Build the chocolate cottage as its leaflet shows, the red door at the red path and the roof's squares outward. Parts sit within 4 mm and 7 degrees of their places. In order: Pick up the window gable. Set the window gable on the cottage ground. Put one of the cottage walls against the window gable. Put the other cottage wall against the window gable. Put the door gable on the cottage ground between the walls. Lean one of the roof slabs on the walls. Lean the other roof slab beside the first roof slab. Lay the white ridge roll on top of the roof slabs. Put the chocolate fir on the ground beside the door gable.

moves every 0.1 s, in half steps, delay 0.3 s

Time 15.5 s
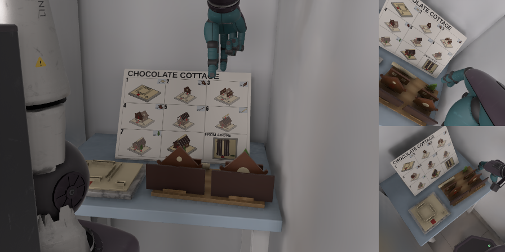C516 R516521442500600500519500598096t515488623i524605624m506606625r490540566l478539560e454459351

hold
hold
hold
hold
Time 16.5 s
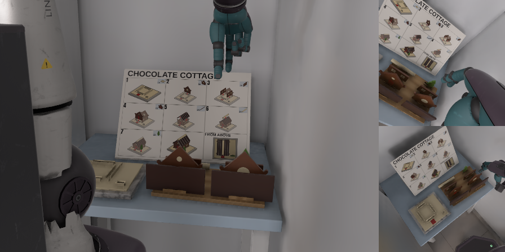C516 R518521440500600500519500598096t515488623i524605624m506606625r490540566l478539560e456459348

R547546564500498500500t500512500i500490500m500488500
R559558581t500513500i500488500m500488500
R565564590t500512500i500488500m500488500
R567564589t500512500i500489500m500488500
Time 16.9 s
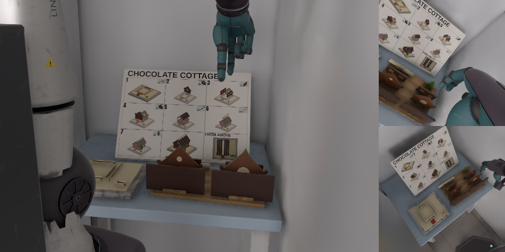C516 R520523443500600500519500598079t515499624i524590625m506595625r490540566l478539560e458459352

R562560582t500511500i500488500m500488500
R550548566t500510500i500488500m500488500
R536534548502498499500t500509500i500494500m500489500
R520518526t500508500i500496500m500495500
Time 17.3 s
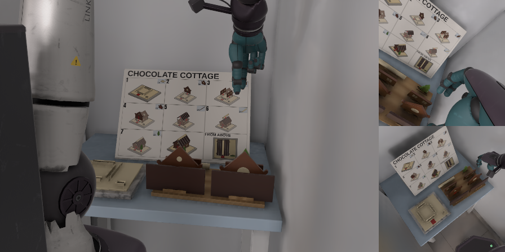C516 R530533457500600499518501598050t515513624i524577625m506580625r490540566l478539560e469461368

Rt500503500m500496500
Rt500504500
Rt500505499i500496499m500496499l501500499
Rt500501500i500499500m500499500
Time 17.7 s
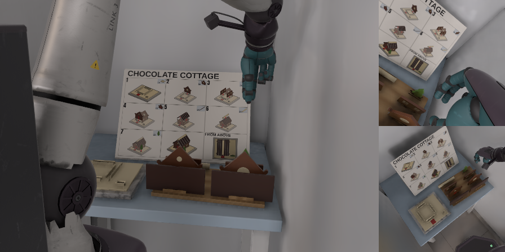C516 R538540467500600500517500599026t515526625i524566626m506567626r490540566l478539560e477465379

Rt500501500i500501500
Rt500499500i500502500
Rm500501500
R498498496
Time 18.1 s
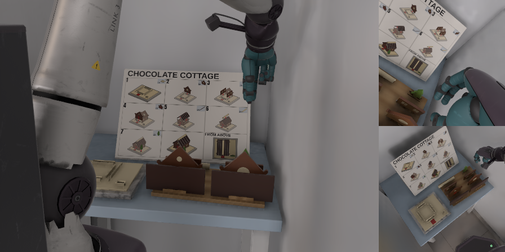C516 R538541467500600500517500599021t515529624i524565625m506565625r490540566l479539559e477465379

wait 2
R498502496
R498512496e500514500
R499528498e500530500
R499546498e501546502
R499560498e502554504
R501564497e501556502
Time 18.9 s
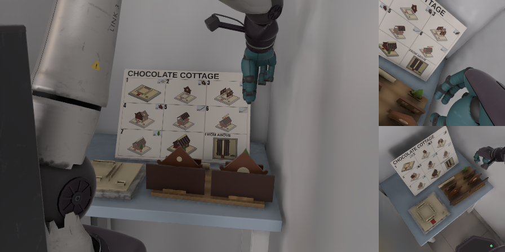C516 R537541467500600500517500599022t515528624i524565625m506565625r490540566l479539559e477465379

R501560497e501556502
R501552497e500554500
R499550498e500554500
R499550498e500554500
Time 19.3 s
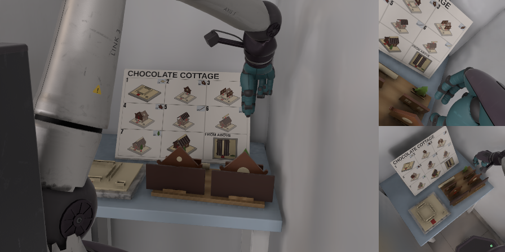C516 R537552467500600500517500599022t515528624i524565625m506565625r490540566l479539559e477476379

R499554498e500554500
R499552498e500554500
R499550498e500554500
R499542498e499554498
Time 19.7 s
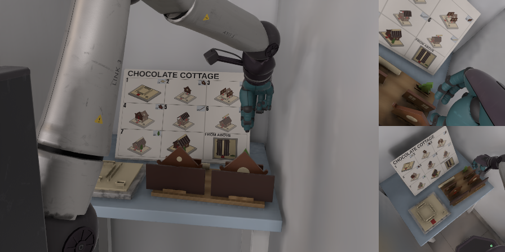C516 R537559467500600500517500599022t515528624i524565625m506565625r490540566l479539559e477482379

R499528498e497542497
hold
hold
hold
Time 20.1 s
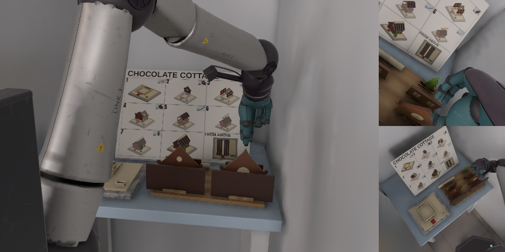C516 R537569467500600500517500599022t515528624i524565625m506565625r490540566l479539559e477493379

hold
R499510498
R499520498
R499538498498502501500
R499550498
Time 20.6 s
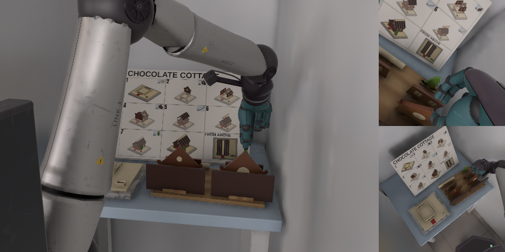C516 R537570467500600500517500599022t515528624i524565625m506565625r490540566l479539559e476494379

R499560498
R499564498t500504500i500496500m500495500
R501554497
R501540497t500504500i500496500m500495500
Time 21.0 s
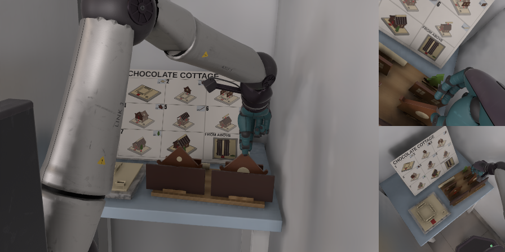C516 R537576467500600499518501598022t515528624i524565625m506565625r490540566l479539559e478495380

Rt500504500i500496500m500495500
Ri500496500m500495500
R499502498t500503500i500496500m500495500
Rt500504500i500495500m500495500
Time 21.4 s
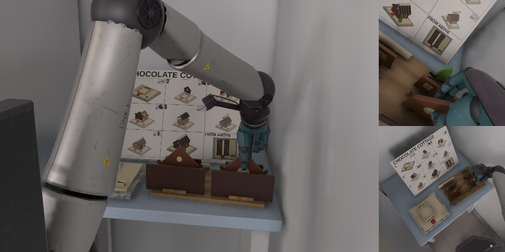C516 R537584467500600499518501598013t515532624i524561625m506560625r490540566l479539559e480496382

Ri500495500m500495500
Rt500499500i500495500m500500499
Rt500501500i500498500m500498499
Rt501508498i499498499m500496498
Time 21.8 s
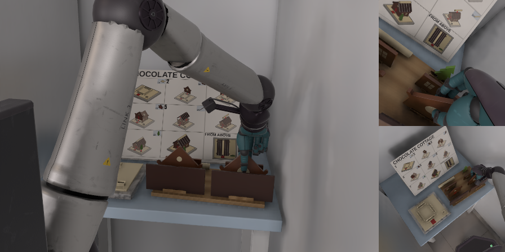C516 R537585467500600499518501598006t515535625i524556625m506555626r490540566l479539559e480496382

R499496498t501515495i499496498m500493497r500500497l500500498
R497490499t502519493i498494497m499492496
R490474502t501517494m499491496r500500497l501500497
R475450507i498492497r500500497
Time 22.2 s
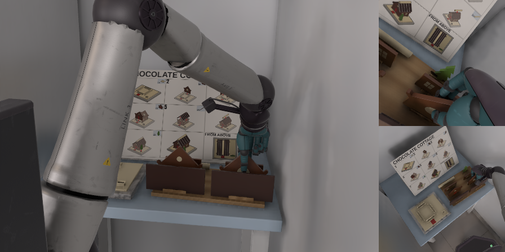C516 R537585467500600499518501598005t515534625i524554626m506554626r490540566l479539559e480496382

R455428513501498502500l501501497
R436408519r500500497
R423400523501498502500
R417396525501498502500r500501497l500500498
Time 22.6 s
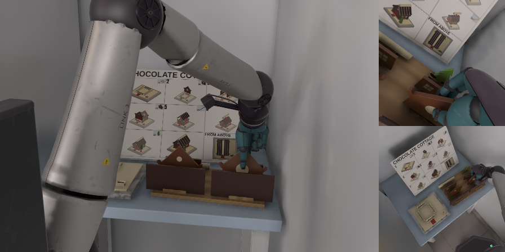C516 R536582468499600499518501598003t515536624i523555625m506554626r490540562l479539557e479496381

R409406526
R400422530501498502500
R388446533501498502500m500491495r500501498l500501498
R379470537502498504500
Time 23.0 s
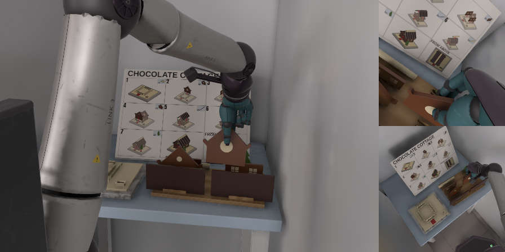C516 R525567471499600500517501599003t515536624i523555625m506554626r490540559l479540554e471493376

R372486538
R369496539500496504500i499493497r500501499l500501499
R369498539
R367498540501496502500
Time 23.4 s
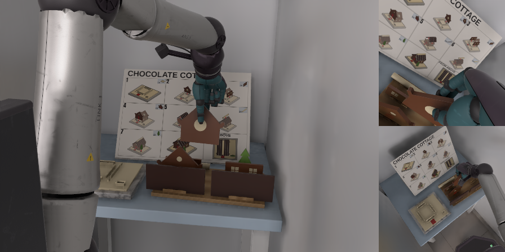C516 R507556477498600500516500599003t515536624i523554625m507554626r490541557l478541552e466491372

R367500540r499502500
R369502539502498504500
R373514539502498504500
R381532536502496504500
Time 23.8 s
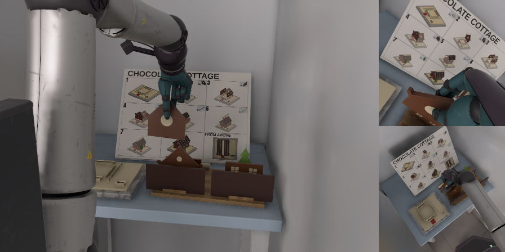C516 R482556485496600500514501599003t515536624i524554625m507554625r490542556l478542551e461491373

R386552534
R393572531
R403580529501498502500
R414584524502498504500
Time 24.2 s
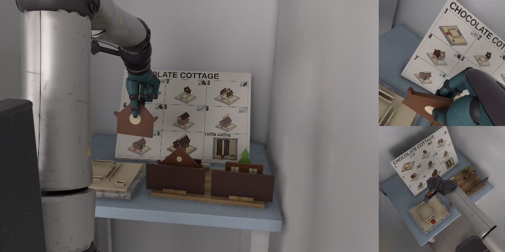C516 R462559492495600500512500599003t515536624i524554625m507554625r490543556l478542551e457492378

R434572518
R457554512
R478534505
hold
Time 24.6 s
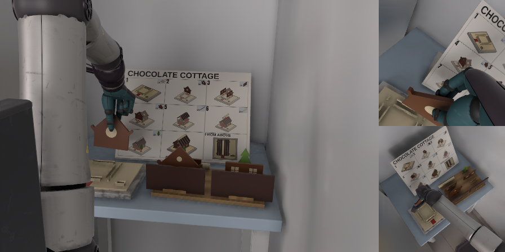C516 R446573497494600500511500599003t515536624i524554625m507554625r490543556l478542551e453495385

hold
hold
hold
hold
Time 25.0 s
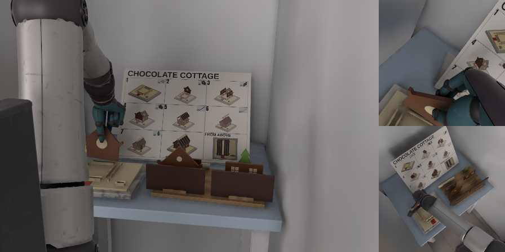C516 R441579498493600501511500599003t515536624i524554625m507554625r490543556l478542551e452496387

hold
R506498498
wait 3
R501496497
Rt502516495i498494498m498490495
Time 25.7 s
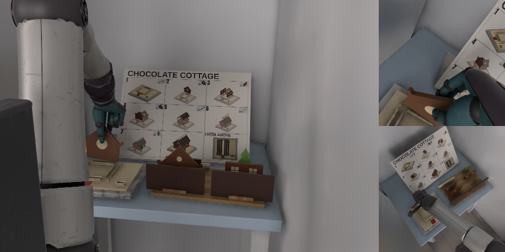C516 R442579498493600501511500599003t515536624i524554625m507554625r490543556l478542551e452496387

hold
hold
R502498499502498499500
R502500499504496498500
R502500499504494498500
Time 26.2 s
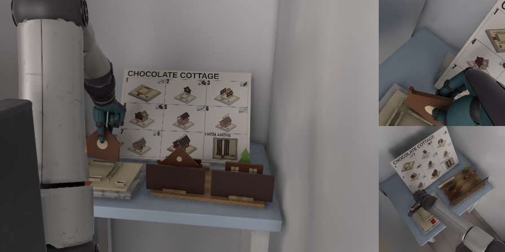C516 R442579498493600501511500599003t516536624i524555625m506553625r490543556l478542551e452496387

R501504497504496498500
R503510497t500515494i499492497m500491495
R503514497
R506510498
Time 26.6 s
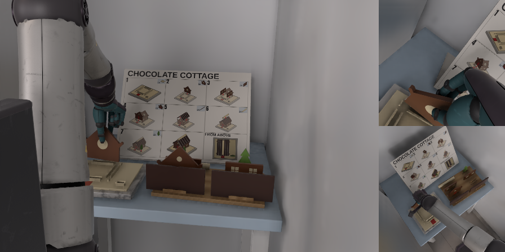C516 R442579498494600502509498600003t516536625i524555626m505553625r490543556l478542551e452496387

R504508498500500496500
R501508497499500492500
R495510498500500489500
R493512499498500490500
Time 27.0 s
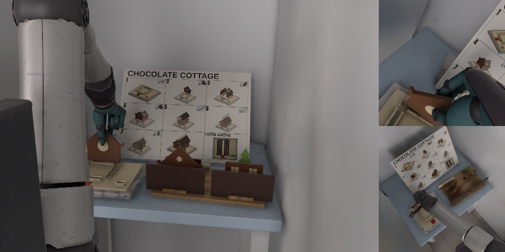C516 R442581498494600503508498600003t516536624i524555625m506553625r490543556l478542551e452496387

R492512497499500492500
hold
hold
hold
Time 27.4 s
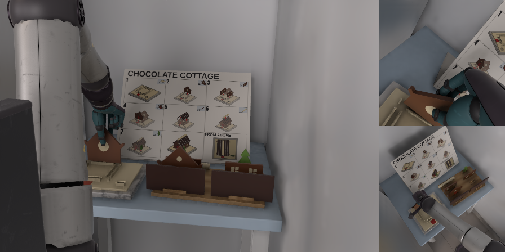C516 R442581499499600503508497600003t516536624i524554625m506553625r490543556l478542551e450496388

hold
R501498497500498500500
R499496498
R497494497
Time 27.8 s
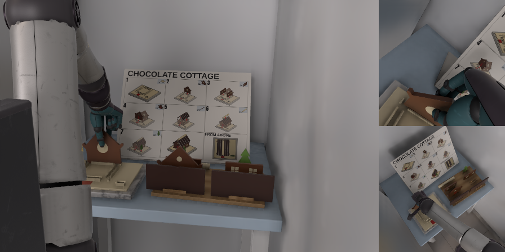C516 R441582498501600502508497600003t515536624i524554625m506553625r490543556l478542551e449497388

R493494499
hold
R497496499501500502500
R503500497502500506500
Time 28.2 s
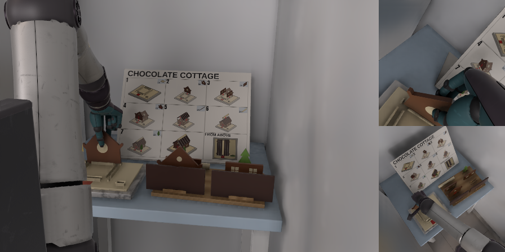C516 R440582498501600502507498600003t515536624i524554625m506553625r490543556l478542551e449496388

R507502497502500510500
R509504496502500510500
R510506498500500511500
R506504498
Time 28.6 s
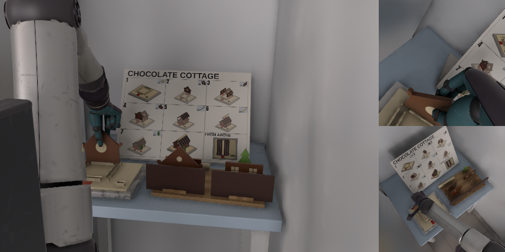C516 R440582499499600503507497600003t515536624i524554625m506553625r490543556l478542551e450496388

hold
hold
hold
hold
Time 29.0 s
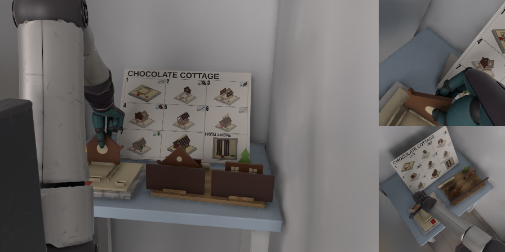C516 R441583498495600503507497600003t515536624i524554625m506553625r490543556l478542551e452496388

Rt500512496i498495498m500494497
R501496497t500504499i499498499m500498499
Rt500499500i500501500m500501500
Rt500497500i501503500m500503500
Rt500495500i501505500m500505500
Rt500491500i500511500m500512500r500498503l500498504
Rt500495500i500508500m500510500r500499503l500499503
Rt500498500i499505500m500506500r500498506l501498506
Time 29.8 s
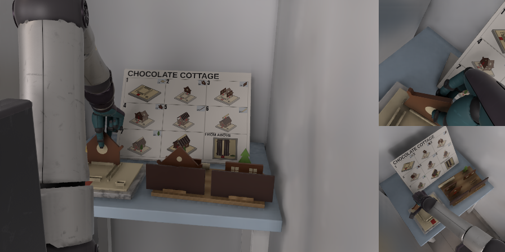C516 R441582498494600503507497600007t515534624i524556625m506555625r490543556l478542551e452496388

Rr500499503
R503494497t500502500i500499500m500499500r500500502l500500503
R503484497i500499500r500498503l500500502
R501468497
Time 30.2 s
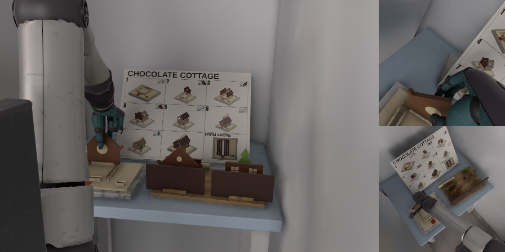C516 R441582498494600503507497600023t515527624i524565625m506565625r490542561l478540555e452496388

R502446499r500499503
R509434496r500500502l501500501
R525430493502500499500l501500501
R552440489501502497500
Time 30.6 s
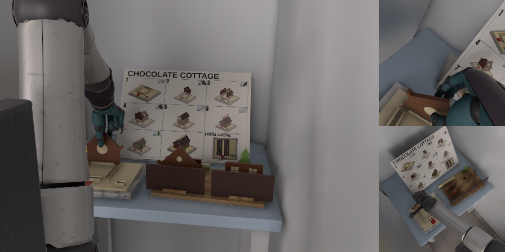C516 R441579498494600503507497600020t515529624i524564625m506564625r490539564l478539558e452496387

R583458481
R610480477501504497500
R625498472
R631510472501504497500
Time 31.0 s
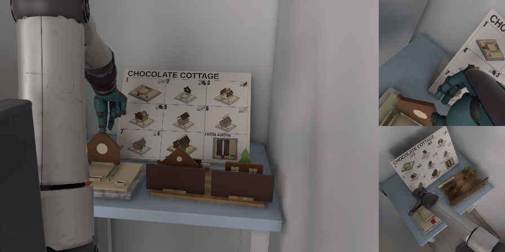C516 R446569498495600504508497600020t515529624i524564625m506564625r490540566l479539559e455494382

R634514473501504497500
R636518472501504497500
R635518470504504498500
R635520470504504498500
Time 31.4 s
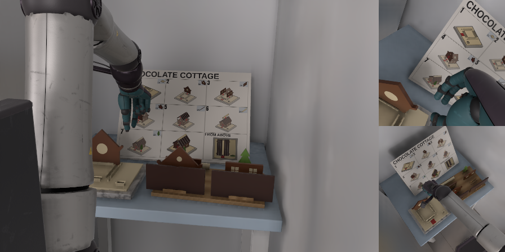C516 R466569494496600504510496599020t515529624i524564625m506564625r490540566l479539559e461493379

R637518469501506497500
R636518472501504497500
R636518472501504497500
R636520472501504497500
